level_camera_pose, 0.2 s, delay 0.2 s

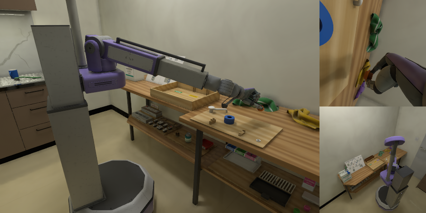R 508 367 886, 78 50 -37, 43 0 90, 1, tips 15 32 122, 16 64 122, 7 32 72, -8 28 67, -17 31 58. Base. Camera 1254, -1 37 93, 100 2 0
R627592472578550463543500590001t500500500i500500500m500500500r500500500l500500500 B500500500

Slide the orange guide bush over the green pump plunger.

R616581505584550477528498596000t502514495i501488498m500501499r500500497l501500500
